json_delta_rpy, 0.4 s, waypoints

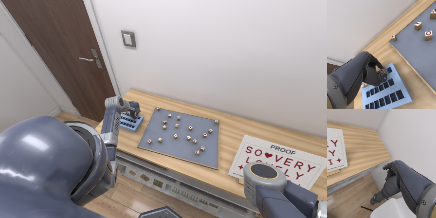R 334 -444 257, 0 0 -100, 68 -73 0, 72, tips 15 -12 123, 15 106 124, 6 44 75, -10 40 66, -22 39 60. L 473 484 47, 0 0 -100, -98 -19 0, 8, tips 15 -29 125, 15 -61 126, 6 -44 64, -10 -41 58, -22 -41 52. Base. Head 32 47. Camera 101 43 701, 58 36 -73, 53 -85 0

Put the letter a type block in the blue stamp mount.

{"right": {"position": {"x": -0.2, "y": 0.0, "z": 0.1}, "thumb": {"thumb_x": -0.2, "thumb_y": 0.3, "thumb_z": 0.1}, "index": {"index_x": 0.3, "index_y": 0.1, "index_z": 0.5}, "middle": {"middle_x": 0.0, "middle_y": 0.2, "middle_z": 0.1}, "ring": {"ring_x": 0.0, "ring_y": 0.2, "ring_z": 0.2}, "little": {"little_x": 0.4, "little_y": 0.7, "little_z": 0.7}}, "left": {"position": {"x": -0.1, "y": 0.1, "z": 0.1}, "grip": 0.13, "thumb": {"thumb_x": 0.0, "thumb_y": 2.2, "thumb_z": 0.0}, "index": {"index_x": -0.5, "index_y": -4.6, "index_z": 0.0}, "middle": {"middle_x": 0.0, "middle_y": 1.5, "middle_z": 5.7}, "ring": {"ring_x": 0.0, "ring_y": 1.5, "ring_z": 3.2}, "little": {"little_x": 0.5, "little_y": 1.0, "little_z": 2.5}}}
